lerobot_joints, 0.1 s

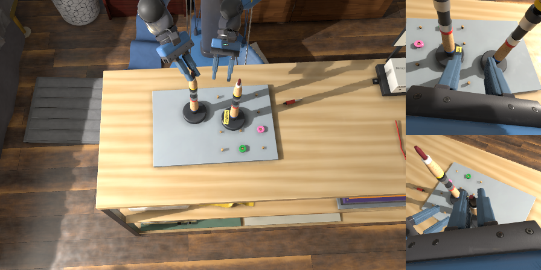R joints 5 0 126 32 -86 147, 532 -139 286, 61 47 -64, 61 -79 0, 16. L joints -45 -9 109 -33 -54 -140, 470 -41 161, 80 -18 -57, -23 -97 0, 40. Torso joints 770. Base. Camera 1129 -135 1290, -37 2 -93, 5 100 0
{"right_j1.pos": 5.1, "right_j2.pos": 0.4, "right_j3.pos": 125.8, "right_j4.pos": 31.5, "right_j5.pos": -85.7, "right_j6.pos": 146.5, "right_grip.pos": 17, "left_j1.pos": -45.4, "left_j2.pos": -8.5, "left_j3.pos": 108.5, "left_j4.pos": -32.7, "left_j5.pos": -54.4, "left_j6.pos": -139.7, "left_grip.pos": 42, "t1.pos": 770.2, "forward.pos": 0.0, "left.pos": 0.0, "turn_left.pos": 0.0}

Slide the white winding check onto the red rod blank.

{"right_j1.pos": 5.2, "right_j2.pos": 0.4, "right_j3.pos": 125.6, "right_j4.pos": 31.6, "right_j5.pos": -85.6, "right_j6.pos": 146.3, "right_grip.pos": 31, "left_j1.pos": -45.4, "left_j2.pos": -8.5, "left_j3.pos": 108.4, "left_j4.pos": -32.6, "left_j5.pos": -54.4, "left_j6.pos": -139.8, "left_grip.pos": 42, "t1.pos": 770.2, "forward.pos": 0.1, "left.pos": 0.0, "turn_left.pos": 0.0}
